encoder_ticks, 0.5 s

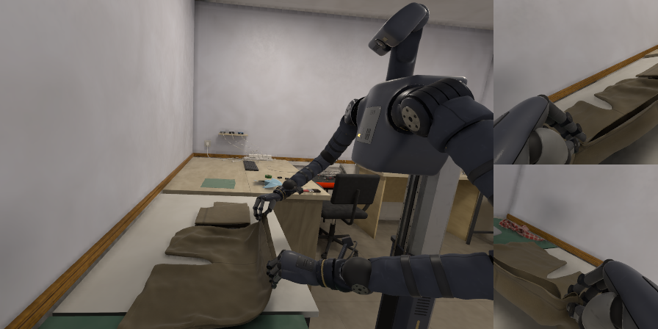R joints 8 49 -52 100 34 2 22, 446 -125 114, 25 51 -82, 78 40 49, 0, tips 17 48 121, 25 58 126, 3 55 125, -12 49 122, -27 51 110. L joints -30 46 -17 109 52 5 -1, 382 231 115, 40 -43 -81, -87 11 -49, 0, tips 11 -51 120, 21 -55 126, 4 -58 128, -13 -47 122, -28 -49 109. Torso joints 878. Base. Camera 430 800 532, 10 -98 -20, -99 -11 6
2140,2605,1452,3183,2437,2067,2303,0,17,48,121,25,58,126,3,55,125,-12,49,122,-27,51,110,1712,2570,1854,3283,2642,2107,2038,0,11,-51,120,21,-55,126,4,-58,128,-13,-47,122,-28,-49,109,878,0,0,2048

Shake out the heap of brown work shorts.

2002,2566,1534,3168,2404,2078,2260,0,20,72,107,20,36,117,4,46,120,-12,49,122,-27,51,110,1645,2484,1862,3247,2610,2135,1996,0,20,-73,107,20,-33,116,5,-43,120,-13,-47,122,-28,-49,109,878,0,0,2048
